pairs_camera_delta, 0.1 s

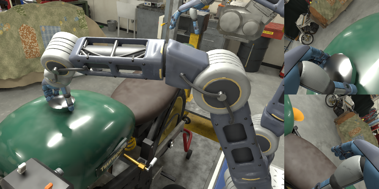R 156 -244 777, -5 83 55, -85 -33 42, 81, tips 13 -10 103, 18 89 104, 3 90 105, -11 90 102. L -237 23 618, -4 83 55, 68 43 -59, 66, tips 22 -1 105, 14 -81 106, 1 -79 105, -10 -78 102. Camera 1755, 5 -83 -55

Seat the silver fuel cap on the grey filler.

R: position x=+0 y=+0 z=+0 rotation rx=+0.0 ry=+0.0 rz=+0.0 | L: position x=+2 y=+0 z=+3 rotation rx=-0.3 ry=+3.8 rz=+2.4 grip=-16 thumb thumb_x=-14 thumb_y=-48 thumb_z=-12 index index_x=+3 index_y=+26 index_z=+1 middle middle_x=+3 middle_y=+17 middle_z=-1 ring ring_x=+0 ring_y=-1 ring_z=+0
